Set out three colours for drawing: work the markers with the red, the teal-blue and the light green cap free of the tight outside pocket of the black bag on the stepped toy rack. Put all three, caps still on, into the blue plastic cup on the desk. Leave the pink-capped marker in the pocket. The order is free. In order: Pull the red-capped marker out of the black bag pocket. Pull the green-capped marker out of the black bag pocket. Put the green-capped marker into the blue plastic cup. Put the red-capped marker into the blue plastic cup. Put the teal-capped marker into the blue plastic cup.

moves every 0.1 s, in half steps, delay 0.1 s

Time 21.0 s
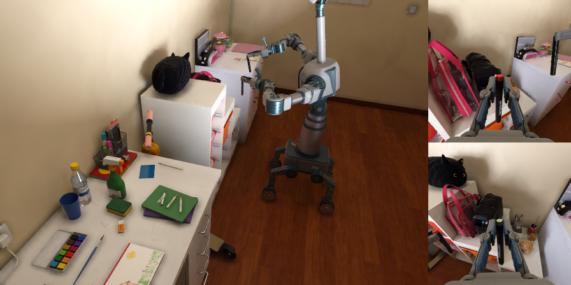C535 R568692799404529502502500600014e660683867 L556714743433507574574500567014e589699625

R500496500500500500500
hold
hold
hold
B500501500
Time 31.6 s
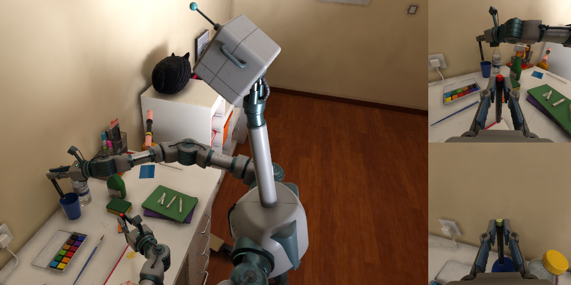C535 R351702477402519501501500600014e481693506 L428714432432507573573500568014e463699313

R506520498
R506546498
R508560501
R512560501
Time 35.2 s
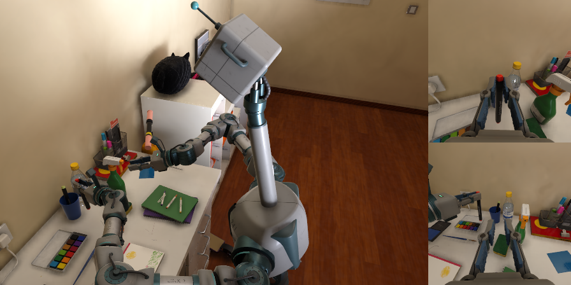C535 R429697488404527500501500600019e523690554 L379701464419517556557500582014e447685355

R556472508500500496500 L426492544
R528484502 L428496543500498500500
R510492499 L430502543500498500500
L439504535
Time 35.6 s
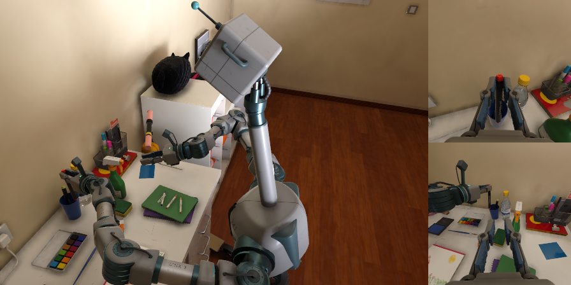C535 R439692490404529500501501600019e531687557 L363700474417518553554500584014e447686372

L454502526
L477496512
hold
hold
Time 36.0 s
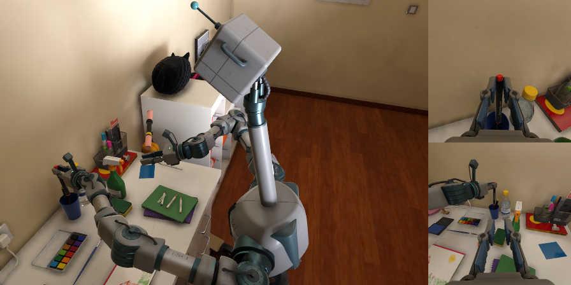C535 R439692490404529500501501600019e531687557 L355701480417518553554500584014e448688386

hold
hold
L502498496
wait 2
R500496496 L504498494
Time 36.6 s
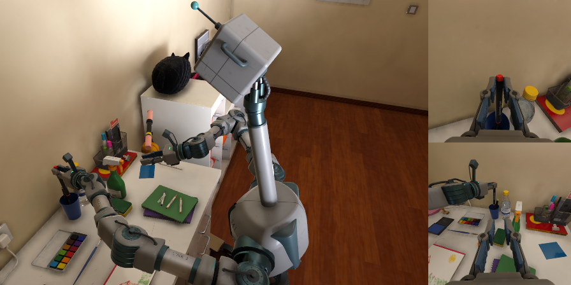C535 R439692490404529500501500600019e531687557 L355701479417518553554500584014e448688386

R500496494 L505498492
hold
hold
hold
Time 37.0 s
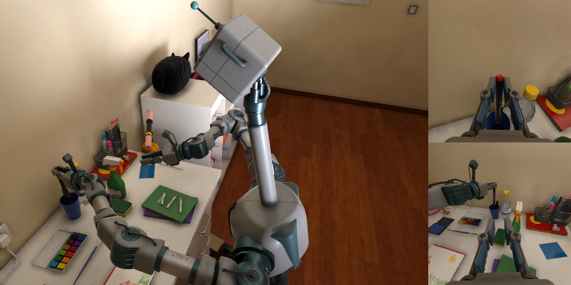C535 R438692489404529500501500600019e531686557 L355701479417518553554500584014e448688385

L495514492505500508500
L487536485511500515500
L491556483509502513500
L501562488
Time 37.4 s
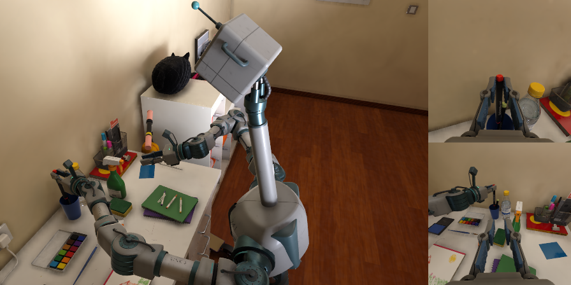C535 R438692489404529500501501600019e531686557 L353707477416510554554500584014e447694384

L507564492502500502500
L508564495
L508554497
L506542496
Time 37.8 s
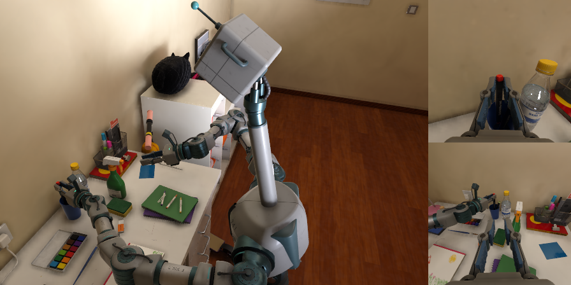C535 R438692489404529500501500600019e531686557 L353722476416509554554500584014e447707382

L506532496
L506524494
L504512496
hold
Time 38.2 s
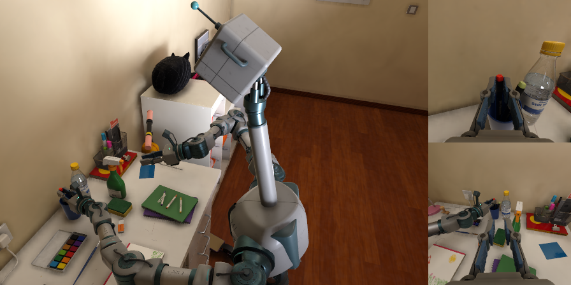C535 R438692489404529500501500600019e531686557 L354729476416509554554500584014e447713382

L502496498
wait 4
L502494498
hold
hold
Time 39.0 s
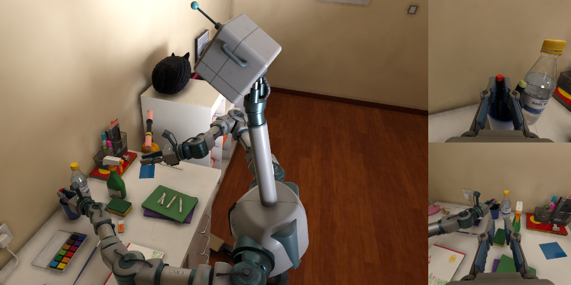C535 R438692489404529500501500600019e531686557 L354729476416509554554500584014e447713383

hold
L502496496500500500513
hold
hold
hold
